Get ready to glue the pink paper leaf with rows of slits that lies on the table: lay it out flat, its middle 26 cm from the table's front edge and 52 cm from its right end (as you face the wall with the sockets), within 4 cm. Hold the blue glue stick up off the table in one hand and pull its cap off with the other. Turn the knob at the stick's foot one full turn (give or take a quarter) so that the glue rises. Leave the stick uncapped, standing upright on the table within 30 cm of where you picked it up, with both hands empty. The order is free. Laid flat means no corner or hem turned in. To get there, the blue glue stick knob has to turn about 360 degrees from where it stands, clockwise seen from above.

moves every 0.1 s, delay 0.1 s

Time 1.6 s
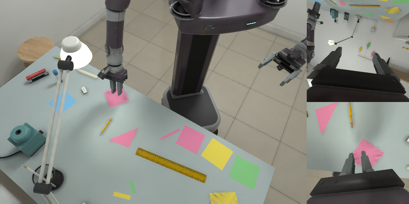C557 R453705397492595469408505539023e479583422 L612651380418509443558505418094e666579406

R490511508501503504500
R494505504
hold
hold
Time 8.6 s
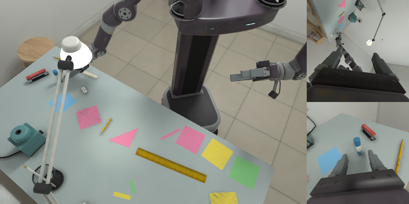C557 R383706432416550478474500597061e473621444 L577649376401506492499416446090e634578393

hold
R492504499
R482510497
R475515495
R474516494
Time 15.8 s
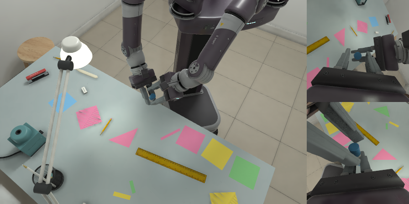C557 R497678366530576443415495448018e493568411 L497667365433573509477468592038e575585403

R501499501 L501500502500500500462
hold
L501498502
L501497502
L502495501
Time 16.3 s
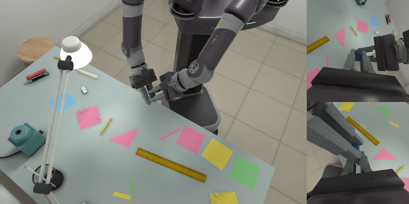C557 R497678366530576443415495448018e493567411 L497667365433573509477468592020e575585403

L502491500
L503489499
L503486498
L504484497
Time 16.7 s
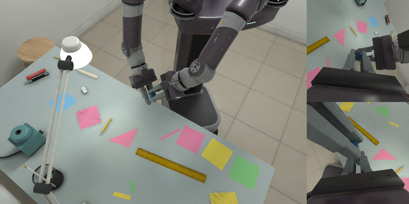C557 R497678366530576443415495448018e493567411 L498665365432573510478467592020e575584403

L504485497
L504488498
hold
hold
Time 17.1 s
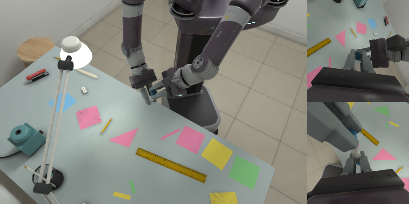C557 R497678366530576443415495448018e493567411 L499659363433573509477468592020e577579403

hold
L501498501
hold
hold
hold
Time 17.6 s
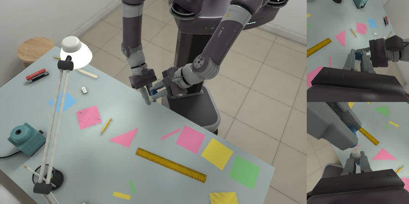C557 R497678366530576443415495448018e493567411 L499658363433573509477467592020e577579402

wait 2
R498490505504501497500
R494481509508503494500
R490473512511504491500
R489471514513504490500 L502501501499500500500
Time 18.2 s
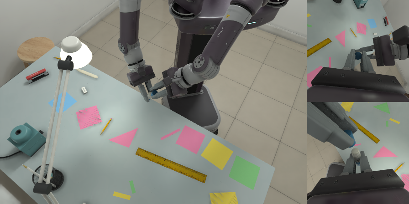C557 R494672368534579449413506452018e491560411 L499658363433573509477467592020e577579402

R491475512512503491500 L505512502497501499500
R494482509510504493500 L508526503495501497500
R497489505510510492500 L512540504493502495500
R500495503511518489500 L515548504491502494500
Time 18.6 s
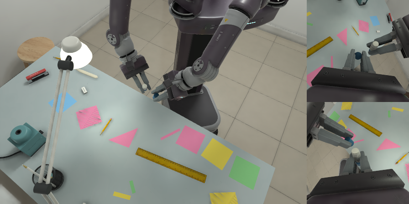C557 R491664372540581458411521459018e489554412 L501666363435575506478473594020e576581403

R501499502514527486500 L516552504491502494500
R500499501516534484500 L516552505491502494500
R501499501518536482500 L516553505490502494500
R501499501518536481500 L516552505490502494500
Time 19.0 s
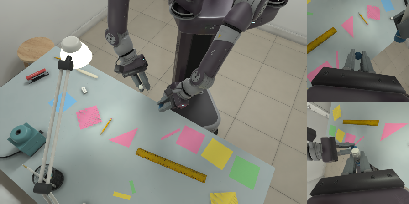C557 R491664372540581458414549512018e487552411 L508691365443582498480489597020e575596404

R501499501518536482500 L514551505491502495500
R501499501519537482500 L512549504493502495500
R501499501519537482500 L507541502495501497500
R501499501518536482500 L503530501
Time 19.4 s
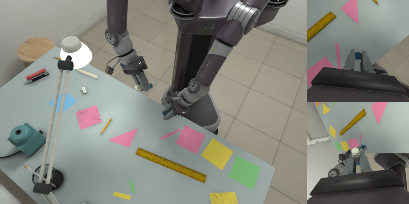C557 R491664372540581458450558564018e485551409 L513712366448585492483499598020e575611405

R501499501518537481500 L501520501
R501499501518535482500 L500511501
R501499502516530484500 L500507501
R501499501512523488500 L501506501
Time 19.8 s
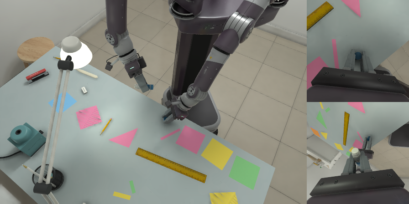C557 R491664372540581458504544590018e484551408 L513718366448585491482500598020e576618406

R501499501507513493500
R501499501502505498500 L501500501
R501499501500501500500
hold
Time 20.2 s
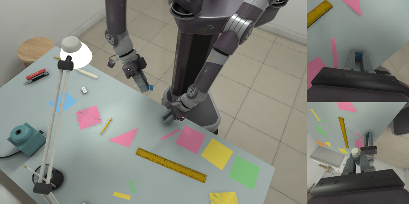C557 R491664372540581458518538591018e483551408 L513719366448585491482500598020e576620406

hold
L501500501500500500524
hold
hold
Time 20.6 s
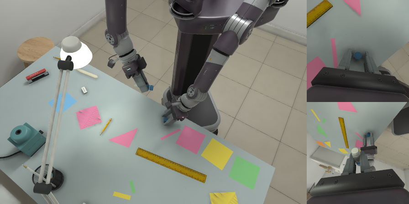C557 R491664372540581458518538591018e484551408 L513720366448585491482500598044e576620406

hold
L501497501
L502489502
L503480502
L503473501
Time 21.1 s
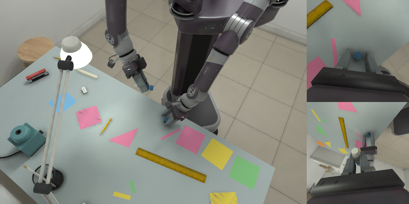C557 R491664372540581458518538591018e484550408 L513717366448585490482500598044e576615406

L504470502
L503473502
L503480502
L502489502
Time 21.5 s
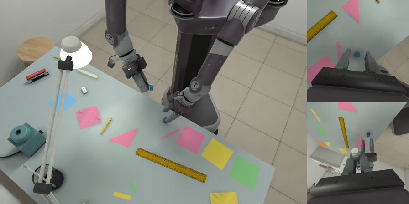C557 R491664372540581458518538591018e484551408 L514706366448585490482500598044e576604406

hold
hold
hold
L499493501499502505500
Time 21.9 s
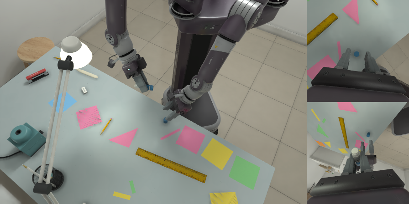C557 R491664372540581458518538591018e484550408 L514705366448585491482500598044e576603406

L498486502499504510500
L497480502498505514500
L495477503498506516500
L494474503498507518500
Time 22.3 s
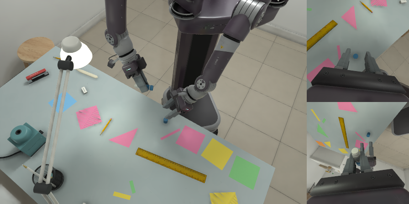C557 R491664372540581458518538591018e484551408 L513699367435576492488500599044e582604407

L494474503498508518500e517510504
L495474503498507518500
L496474504498507519500
L496473503498508519500
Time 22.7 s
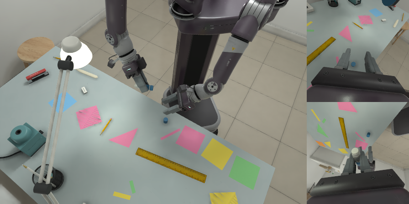C557 R491664372540581458518538591018e484551408 L510688368418557498498500600044e589607409

L496473504498508519500e506507493
L497473504498507519500e504506493
L497474504498507519500
L497474504498508518500e502511493
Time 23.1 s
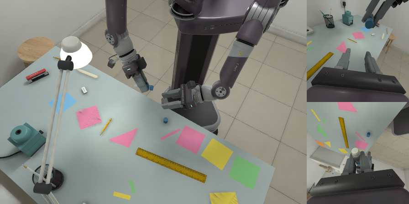C557 R491664372540581458518538591018e484551408 L509677369406534506507504600044e591610406

L497473504498508518500
L498474504498507518500
L499475504498507518500
Re498501500 L499480504498506514500e497510493
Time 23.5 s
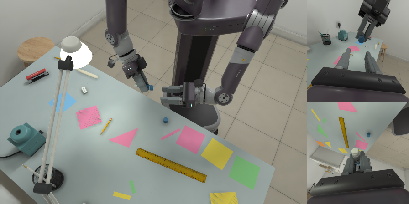C557 R491664372540581458518538591018e484551408 L507667369402510515516510598044e592616404

Re498501499 L500486504499504510500e496504493
L500492503
L501496502500501502500
hold
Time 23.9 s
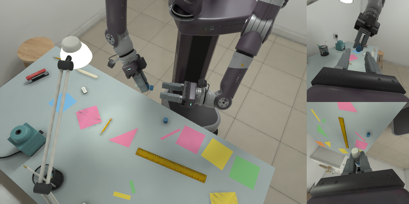C557 R491664372540581458518538591018e484551408 L507662370402498520519513597044e591617402

hold
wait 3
L500500502
hold
hold
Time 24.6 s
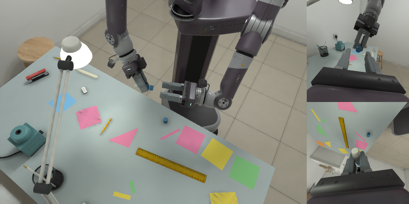C557 R491664372540581458518538591018e484551408 L507662370402498520520513597044e590617402

hold
L498499502496500501500
L494500503491500502500
L490501504488499503500
L488500505486499503500
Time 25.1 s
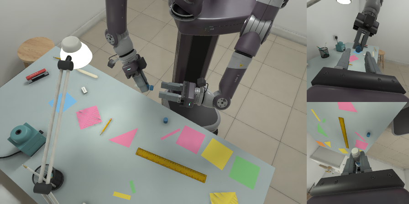C557 R491664372540581458518538591018e484551408 L505662371402498520519521596044e589619403

Re498501500 L487500506486500503500e491501501
L487499505488500502500
L489499504491499501500
L492498503494499501500
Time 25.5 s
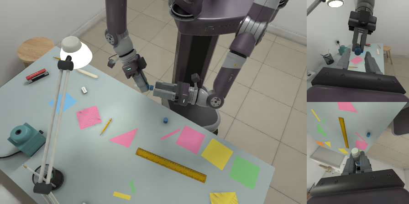C557 R491664372540581458518538591018e484551408 L499663373402498521518539590044e586620404

L495498502496500501500
hold
hold
hold
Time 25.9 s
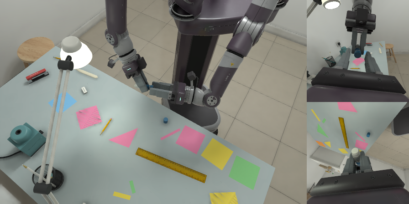C557 R491664372540581458518538591018e484551408 L497662373402498520517544588044e585620404

L499499501
L498498502500500500460
L499498502500500500460
L500499501500500500473
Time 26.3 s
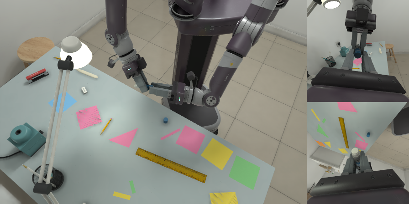C557 R491664372540581458518538591018e484551408 L496662373402498520517543588019e585620404

L501499501
L501499502502500500500
L501499502512500498500
L501499502524500495500
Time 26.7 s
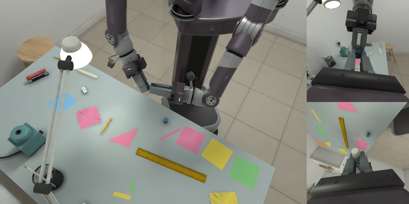C557 R491664372540582458517538591018e484551408 L496662373402497520518537591019e585620404

L501499501536501493500
L500499501545502492500
L501499501549502491500
L501499502550502490500
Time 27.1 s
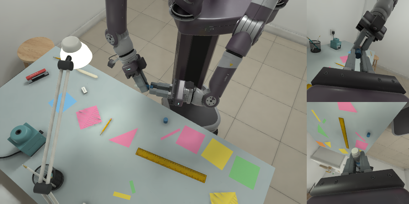C557 R491664372540581458518538591018e484551408 L496662373402497520520476595019e583618402

L501499502549502490500
L501499502549502491500
L501499502550502491500
L501499501549502491500
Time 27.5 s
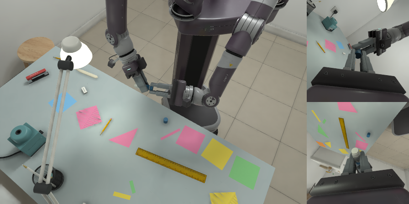C557 R491664372540582458518538591018e484550408 L496662373402497519513416553019e582615401

L501499501549503491500
L501499501549503491500
L501499502549502491500
L501499502550502491500
